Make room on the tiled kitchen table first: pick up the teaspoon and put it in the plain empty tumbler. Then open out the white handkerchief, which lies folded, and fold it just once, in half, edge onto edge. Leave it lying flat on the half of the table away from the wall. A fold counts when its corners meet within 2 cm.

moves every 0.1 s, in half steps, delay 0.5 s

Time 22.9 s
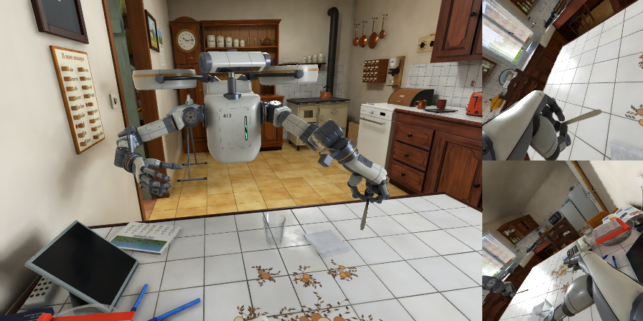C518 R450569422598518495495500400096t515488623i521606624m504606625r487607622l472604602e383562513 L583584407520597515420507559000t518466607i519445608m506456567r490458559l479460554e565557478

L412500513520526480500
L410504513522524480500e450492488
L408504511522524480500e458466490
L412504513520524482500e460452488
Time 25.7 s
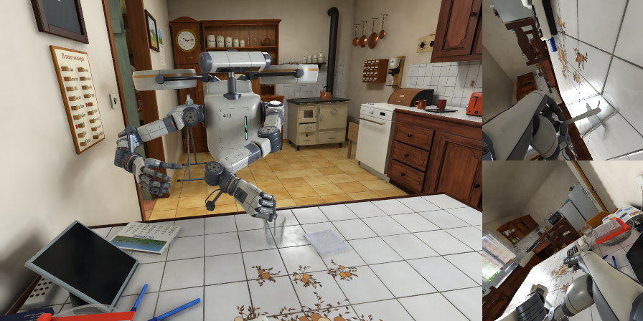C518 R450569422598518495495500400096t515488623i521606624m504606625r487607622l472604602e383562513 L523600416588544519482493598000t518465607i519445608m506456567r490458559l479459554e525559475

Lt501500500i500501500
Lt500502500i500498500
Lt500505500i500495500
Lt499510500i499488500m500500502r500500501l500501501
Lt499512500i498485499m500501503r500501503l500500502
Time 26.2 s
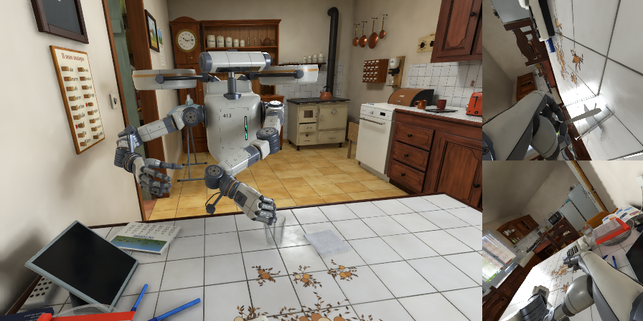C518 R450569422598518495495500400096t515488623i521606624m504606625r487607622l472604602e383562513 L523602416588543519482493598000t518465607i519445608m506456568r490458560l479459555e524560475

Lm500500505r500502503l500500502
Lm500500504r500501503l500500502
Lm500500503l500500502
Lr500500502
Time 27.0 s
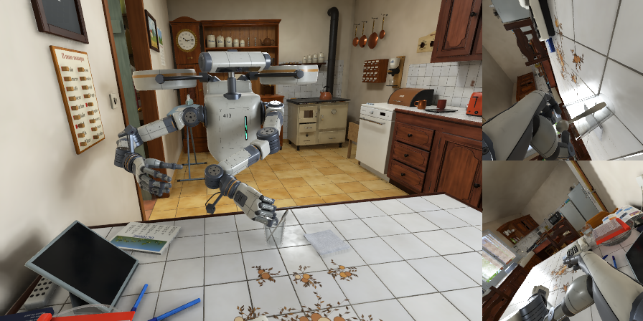C518 R450569422598518495495500400096t515488623i521606624m504606625r487607622l472604602e383562513 L523602416588544519482493598022t517479607i517428607m506457573r490460564l478460558e525560475

hold
L498480500496494506500t499504500i499496500
L498456498492488512500
L498436498486484518500
L500428500484480522500i500499500
L508436502482478524500
L518456506482478522500
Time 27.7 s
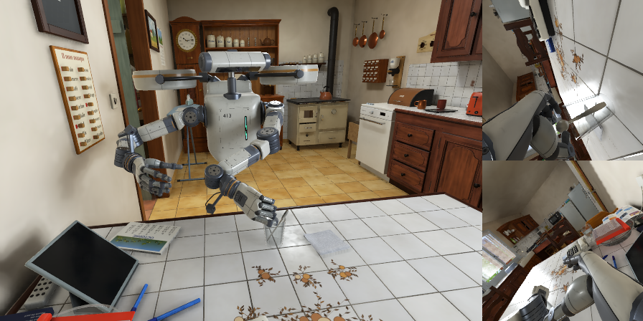C518 R450569422598518495495500400096t515488623i521606624m504606625r487607622l472604602e383562513 L523600416587545520481493598023t517480607i516427607m506457574r490460566l479461559e525559475

L530474508484478522500e548466494
L540488512484478524500e562458494
L546496514484478524500e568466498
L546502516484478522500e570482504
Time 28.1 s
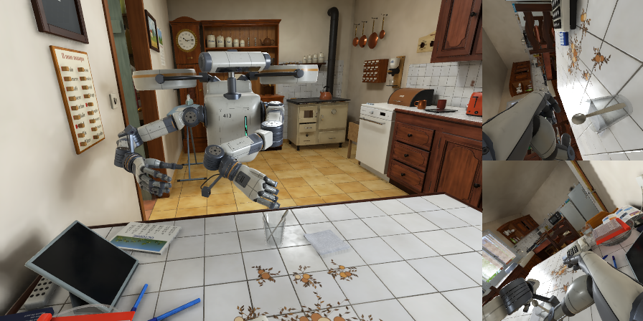C518 R450569422598518495495500400096t515488623i521606624m504606625r487607622l472604602e383562513 L523587416575561525468501595027t516483607i516424607m506457574r490460566l479461559e529551473

L546502516482478522500e568492506
L548502516482478524500e570496510
Re500498498 L548502516484478524500e570492516
L546504516484480524500e566490520
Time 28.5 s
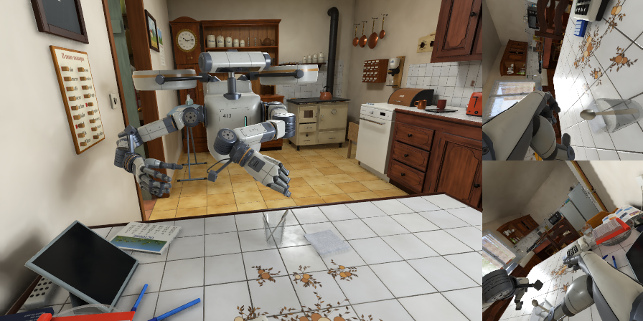C518 R450569422598518495495500400096t515488623i521606624m504606625r487607622l472604602e383562513 L530583419559576528452505588027t516483607i516424607m506457574r490460566l479461559e542544472

R500500500 L546508514484478522500e560488522
L542512512484478522500e558488526
L538522510482478524500e554498526
L534534508482478524500e550508526
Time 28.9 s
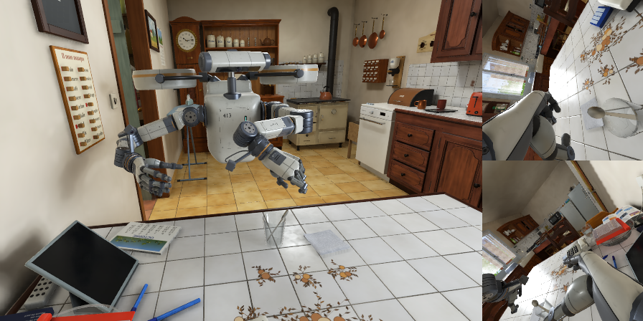C518 R450569423598518495495500400096t515488623i521606624m504606625r487607622l472604602e383562513 L540584422540588525438506578027t516483607i516424607m506457574r490460566l479461559e557542474

L526554504484478524500e540522522
L516566498484480522500e530532520
L510578496484482520500e520540514
L508582494486484518500
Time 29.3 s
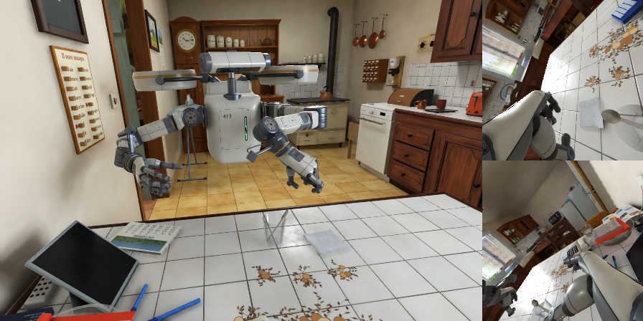C518 R450568422598518495495500400096t515488623i521606624m504606625r487607622l472604602e383561513 L548587425520596517425504566027t516483607i516424607m506457574r490460566l479461559e570540479

L506580496492490512500
L502570498496494506500
L500554500
L500540500
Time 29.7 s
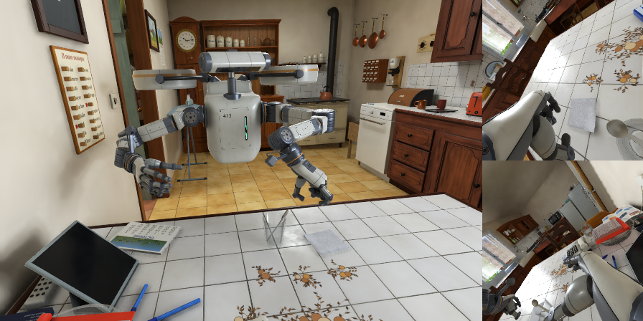C518 R450569422598518495495500400096t515488623i521606624m504606625r487607622l472604602e383562513 L552601424501600507415497553027t516483607i516424607m506457574r490460566l479461559e577547484

L500524500
hold
hold
hold
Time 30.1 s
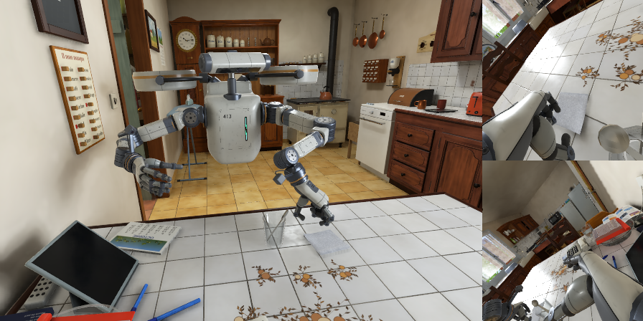C518 R450568422598518495495500400096t515488623i521606624m504606625r487607622l472604602e383562513 L552616423495600503413494548027t516483607i516424607m506457574r490460566l479461559e577555485

L498514500
L498528500
L498530500
L500522500
L500514500
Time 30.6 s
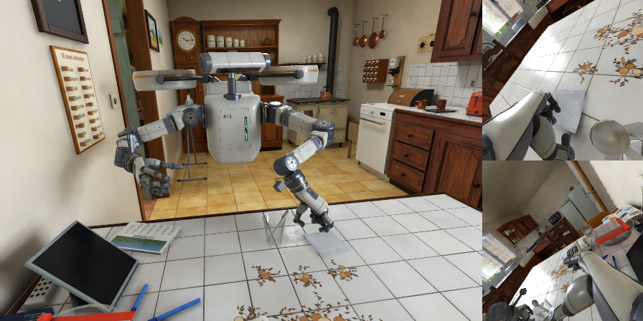C518 R450569422598518495495500400096t515488623i521606624m504606625r487607622l472604602e383562513 L552620423495600503413494549027t516483607i516424607m506457574r490460566l479461559e577556485

L500510500
hold
hold
hold
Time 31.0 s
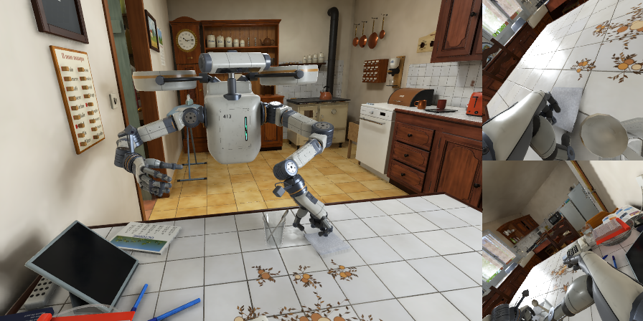C518 R450569422598518495495500400096t515488623i521606624m504606625r487607622l472604602e383562513 L552625423495600503413494549027t516483607i516424607m506457574r490460566l479461559e575559485

Lt501495500i501505500
L500500500
Li500505500
Lt500498500i500505500
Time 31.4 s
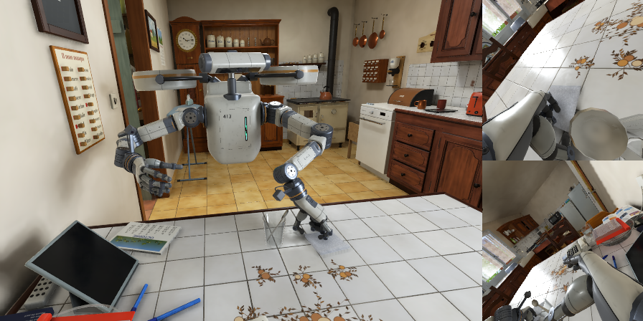C518 R450569422598518495495500400096t515488623i521606624m504606625r487607622l472604602e383562513 L552626423495600503413494549027t516483607i516424607m506457574r490460566l479461559e575560485

Li500505500
Lt500499500i501505500
Lt500496500i500505500
Li501505500
Lt501496500i501505500
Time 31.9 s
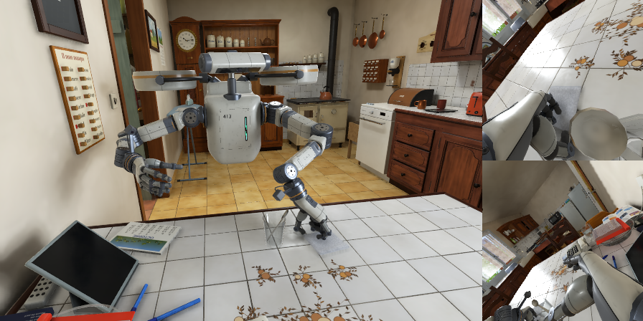C518 R450569422598518495495500400096t515488623i521606624m504606625r487607622l472604602e383562513 L552626423495600503413494549019t517478607i517430607m506457574r490460566l479461559e575560485

Lt501496500i501505500
Lt500496499i500505500
Lt500496499i500505500
Lt500496500i500505500
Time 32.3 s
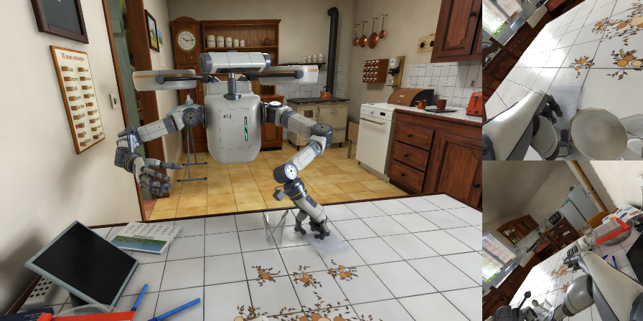C518 R450569422598518495495500400096t515488623i521606624m504606625r487607622l472604602e383562513 L552626423495600503413494549013t517474607i518437608m506457574r490460566l479461559e575560485

Lt500496500i500505500
Lt500496500i501505500
Lt500496500i501505499
Lt500496500i501505499
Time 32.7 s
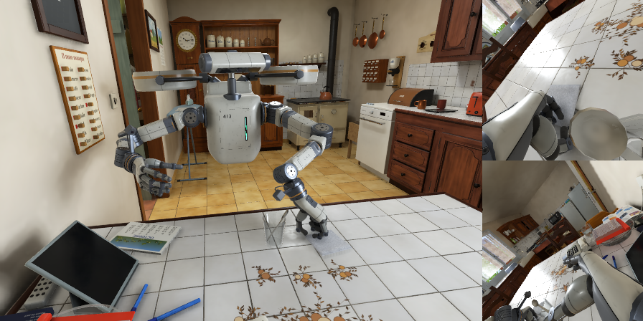C518 R450569422598518495495500400096t515488623i521606624m504606625r487607622l472604602e383562513 L552626423495600503413494549004t517469606i518443608m506457574r490460566l479461559e575560485

Lt500496500
Lt500496500
Lt500495500
Lt500495499
